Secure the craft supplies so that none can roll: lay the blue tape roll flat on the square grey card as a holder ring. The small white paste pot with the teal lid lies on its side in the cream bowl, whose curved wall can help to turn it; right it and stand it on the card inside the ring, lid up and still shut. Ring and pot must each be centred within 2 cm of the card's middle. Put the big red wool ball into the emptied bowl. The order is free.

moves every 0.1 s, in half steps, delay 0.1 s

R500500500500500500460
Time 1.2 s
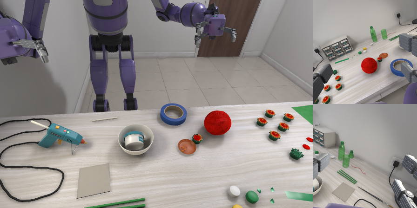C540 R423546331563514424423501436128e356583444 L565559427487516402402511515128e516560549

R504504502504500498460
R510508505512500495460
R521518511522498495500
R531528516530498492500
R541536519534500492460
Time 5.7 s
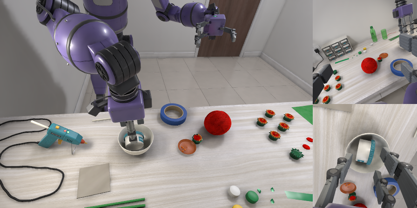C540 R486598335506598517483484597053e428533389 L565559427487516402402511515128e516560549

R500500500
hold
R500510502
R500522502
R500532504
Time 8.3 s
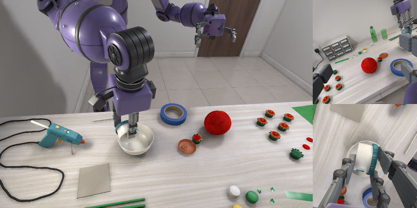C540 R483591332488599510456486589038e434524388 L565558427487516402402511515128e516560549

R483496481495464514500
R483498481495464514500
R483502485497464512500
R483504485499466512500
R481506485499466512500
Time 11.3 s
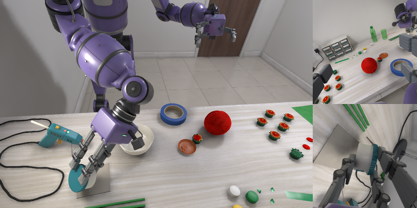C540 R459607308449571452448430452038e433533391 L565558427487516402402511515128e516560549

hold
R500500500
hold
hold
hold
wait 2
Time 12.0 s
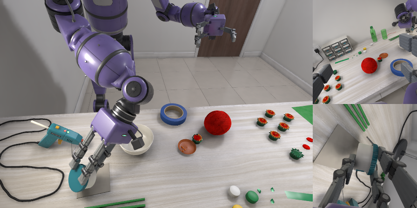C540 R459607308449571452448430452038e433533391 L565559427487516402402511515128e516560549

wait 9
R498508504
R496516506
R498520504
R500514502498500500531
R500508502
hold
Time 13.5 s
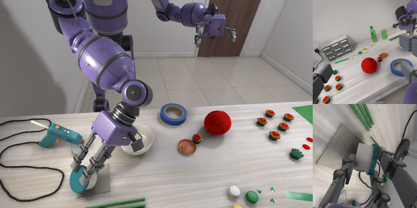C540 R459611309448571452448429452038e434535393 L565559427487516402402511515128e516560549

hold
hold
hold
R502500500
R509502507
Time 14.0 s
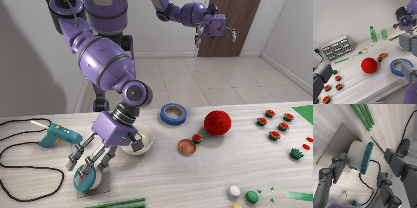C540 R459611309448570451448429452069e434535393 L565559427487516402402511515128e516560549

R515504515
R519506519
R519506519
R519500517
R519490517502500500540
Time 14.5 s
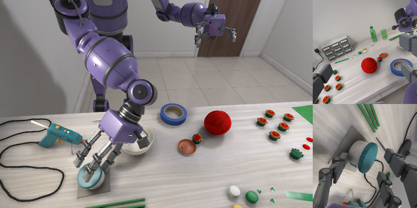C540 R463612313448570451448429452069e437536395 L565559427487516402402511515128e516560549

R519464517504502496540
R519440515507506491540
R521422515513506483540e459448453
R530418524519504477540e451446453
R543438545520502475524e456466467
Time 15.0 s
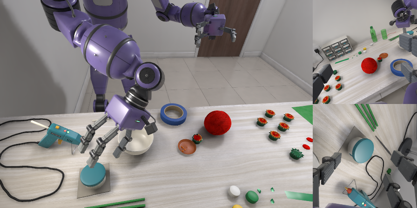C540 R470598318454578458441438449109e427526386 L565558427487516402402511515128e516560549

R556470566520498473500e467492482
R563496578518494473500
R563510582516492475500
R564524584515492477500
R565526582511492477500
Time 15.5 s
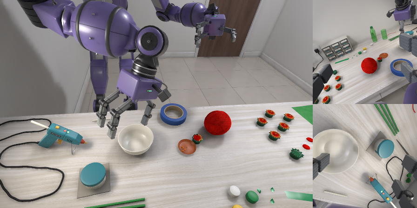C540 R486594337477593470431463438128e421529384 L565559427487516402402511515128e516560549

R563528582509492479500
R563528582509492479500
R563530580509492479500
R563530580507492482500
R565530578505494482500
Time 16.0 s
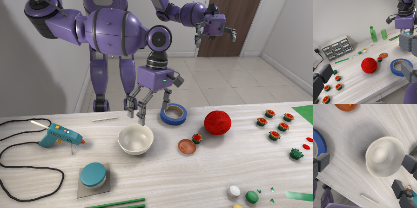C540 R504602359498597476430481431128e423538389 L565558427487516402402511515128e516560549

R567528578505494482500
R565528574505496484500e524536533
R563528568505498484500
R547528549505498486500
R528526526505500488500
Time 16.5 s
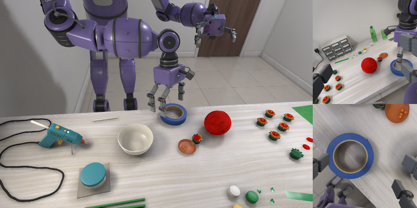C540 R522610379514597480431495428128e429546397 L565559427487516402402511515128e517560549

R511518509
hold
R500500500
hold
R500504500
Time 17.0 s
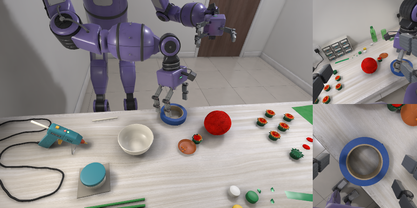C540 R524613381518597482431499428128e429548398 L565558427487516402402511515128e517560549

R498516500500500498500
R498530500
R500536500
R502532502
R500520500
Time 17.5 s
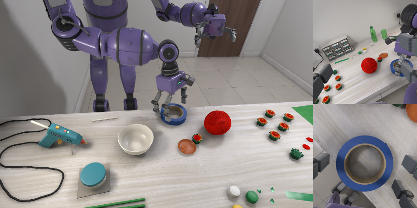C540 R524620381519597482431500428128e429550400 L565559427487516402402511515128e517560549

hold
hold
R500500500500500500468
R500500500
hold
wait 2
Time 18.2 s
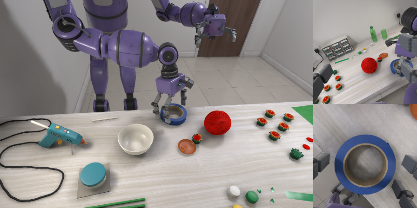C540 R524621381519596482431500428121e429551400 L565558427487516402402511515128e517560549

hold
hold
hold
R498496500 L500502498502500500494
R498478498502500500500 L502506494506500498500
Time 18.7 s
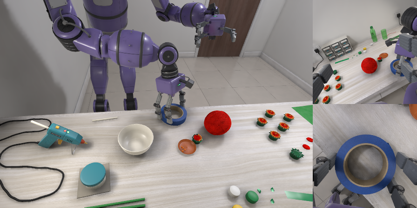C540 R524620381519596482431500428107e429551400 L565559427487516402402511515128e517560549

R495456492 L503516484514500495500
R478440471504498500500 L505536460524500492500
R459438451506498502500 L510554435531502488500
R443448430508498501500 L509560423533502486500
R437464422 L509560423533500486500e601460453
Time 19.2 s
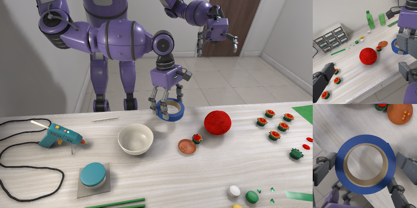C540 R516606371519597486432503427107e420545392 L566570414488538408403516520122e535552545

R433476418 L505554426535500488500e598466438
R431484418500500502500 L501550428535500488500
R430492416 L501546430535500486500
R430496414498500502500 L499542430535500486500
R430500416496502500500 L495536430535500486500
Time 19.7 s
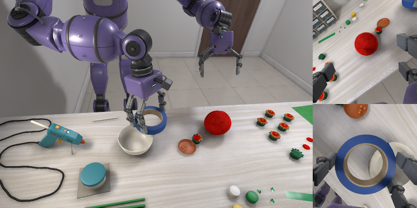C540 R498602351518597487432503427107e408541386 L567582396493564423406521526122e554547529

R431502418494502500500 L494534434533500486500e547506387
R428502416494504500500 L492530434533500486500e522530380
R428502416496504500500 L490530435533498486500e506544371
R430504416496504500500 L486528439533498484500e492546372
R429510420496506500500 L487532449531498486500e480544381
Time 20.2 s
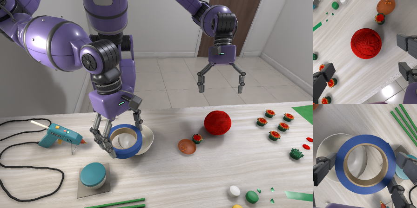C540 R476604326517597483430500429107e395537382 L564593376506586450409526533122e563554490

R431504420496506498500 L492524462523498488500e480530411
R435510426500504498500 L495522480518498493500e484518443
R452518445500504498500 L497512492e492508472
R472522468 Le498504494
R487518489
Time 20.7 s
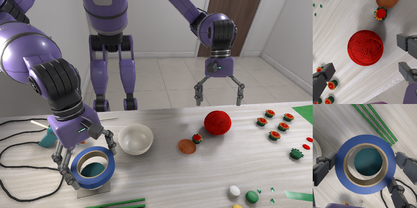C540 R461608309518596481427501431107e392536382 L562597370512592462410527535122e559559476

R498504496500502500500
hold
hold
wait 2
R502502504
R504504504500500502500 L500504500
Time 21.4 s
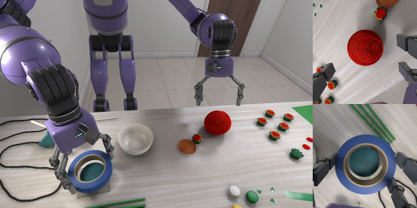C540 R461608309518596481427501432107e393536382 L562597370512592462410527535122e559559476

R502512502 L504514496e486516493
R500520500 L505528490e471530488
R500530500 L507538484e473528486
R500530498498500500500 L507544482500500498500
R500528500 L507548482
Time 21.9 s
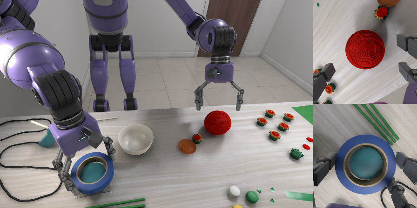C540 R461613309517597481427500432107e395537383 L563602368512592462410526535122e555563474

R500524502 L507548482
R500520502 L505540484
R500516500 L505530488
R500508498 L502516494
R500502500
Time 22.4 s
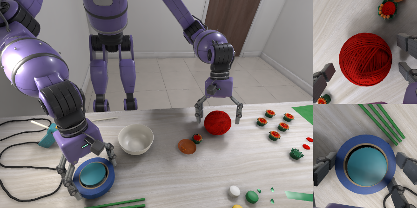C540 R461620309517597481427500432107e398540384 L565615363512592462411527536122e551567470

hold
R500500500500500500517 L500498502500500500460
L502500500500500500460
L502500500500500500460
hold
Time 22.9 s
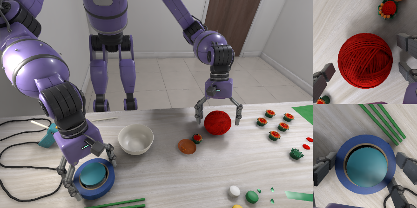C540 R461620309517597481427500432107e398540384 L565615363513592462411527536122e551567470

hold
L500500500500500500460
L500500500500500500475
hold
R500498500 L498498500
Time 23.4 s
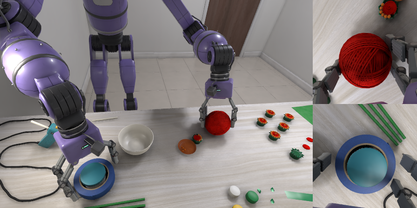C540 R461620309517597481427500432124e398540384 L565614363513592462411527536086e551567470

R500478500 L498480500
R500456500 L492456497502504500500
R496430506498500500500 L467434488502508502500e517480481
R491418517496500500500 L439432484504512502500e512482469
R482412531490498501500e426484495 L416440477506514502500e499490456
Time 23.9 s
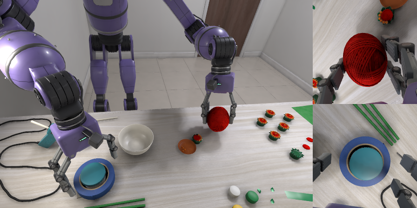C540 R461608310517596479427498432124e389535382 L560604362510592463412526540074e553563467

R473412546486498503500 L404454472508514503500e488496443
R459420551486498503500 L398468469510516505496e482498435
R451428545486498503500 L398476467512518505500e475496427
R456444535490500503500 L398480467514518505500e469494422
R469462524494500502500 L396484467514518505500e463494420
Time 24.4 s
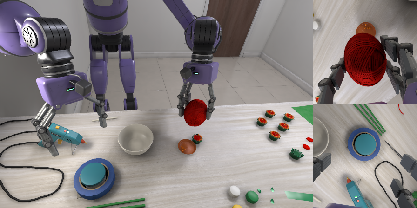C540 R453587321515593467428488432124e370532383 L536594355503595469418520553073e549562453

R485482513 L397488465516518503500e457492417
L397490465518516503500e450488415
L397494465518516501496
L398502467516516499509
L404520468516514497490
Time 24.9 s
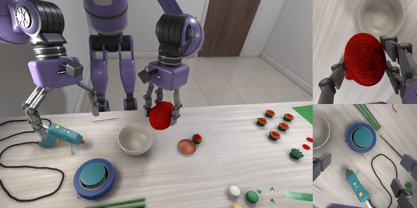C540 R448582325514592465428485432124e364530384 L504592345498599487429507570071e532559425

L416536473514512497510
L445544484510510497500
L476542494506506498500
L496526500502502498497
L500510502498500500490
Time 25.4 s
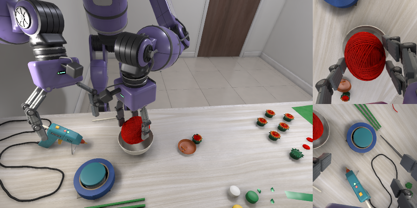C540 R448582325514592465428485432124e364530384 L488601341500600498435502576081e520559417

hold
L502500500
L502498498500500500500
hold
hold
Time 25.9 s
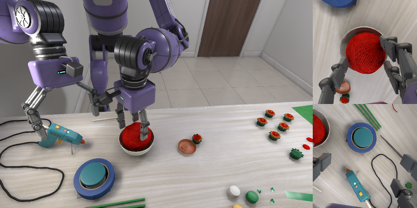C540 R448582325514592465428485432124e364530384 L488602341500600498435502576071e521559418

hold
hold
hold
L500478500498500500540
L500454504494502500540
L503440514484506499540
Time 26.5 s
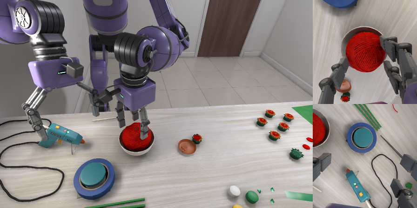C540 R449582325514593465428485432124e364530384 L488598341500600496435503576071e521559418

L506444528474510498540
L504452538468512498534
L503462542468512498500
L501472542476510498500e540516554
L500478538484506497500
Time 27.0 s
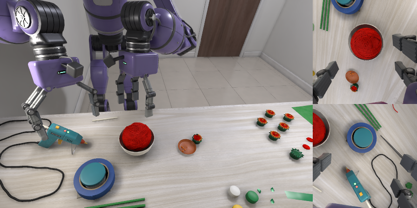C540 R449582325514593465428486432124e364530384 L490585350500595470443525578112e531563429

L499488522
L501498508500502500500
hold
hold
hold
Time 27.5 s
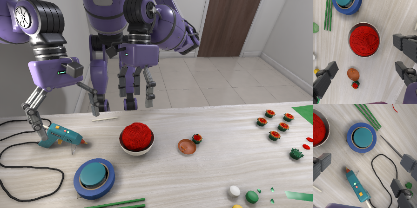C540 R449582325514593465428485432124e364530384 L490583354500594465445529579112e535564434

hold
hold
hold
hold
hold
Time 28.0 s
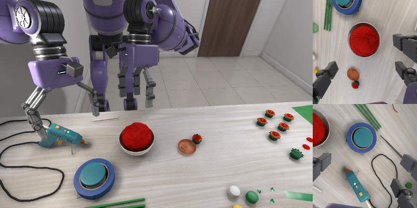C540 R449582325514592465428485432124e364530384 L490583354500594466445529579112e535564434

hold
hold
hold
hold
hold
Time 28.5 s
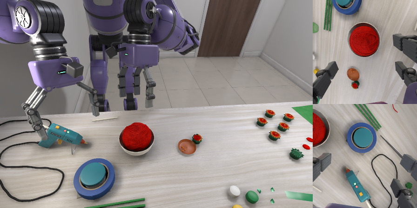C540 R449582325514592465428485432124e364530384 L490583354500594466445529579112e535564434

done
